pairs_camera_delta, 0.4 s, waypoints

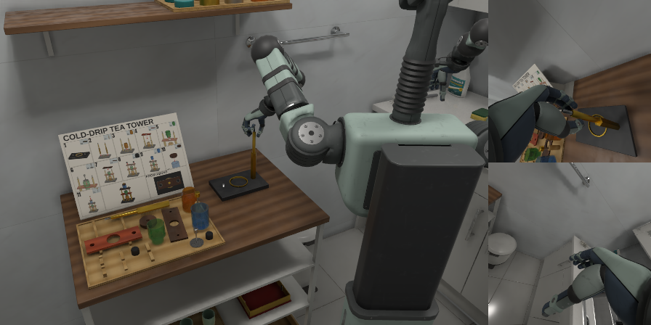R 610 -224 1243, 0 86 52, 1 -52 86, 81, tips 13 -10 103, 18 89 104, 3 90 105, -11 90 102. L 36 -107 1448, -1 86 51, 92 20 -32, 20, tips 13 -23 104, 20 -56 105, 5 -56 105, -8 -34 55. Base. Camera 879, 0 -85 -52

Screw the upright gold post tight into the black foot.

R: position x=+1 y=+0 z=+0 | L: position x=+0 y=-1 z=+0 rotation rx=+0.9 ry=-43.8 rz=-25.5 grip=-1 thumb thumb_x=+0 thumb_y=+1 thumb_z=+0 index index_x=+0 index_y=+0 index_z=+0 middle middle_x=+0 middle_y=+1 middle_z=+0 ring ring_x=+0 ring_y=+0 ring_z=+0
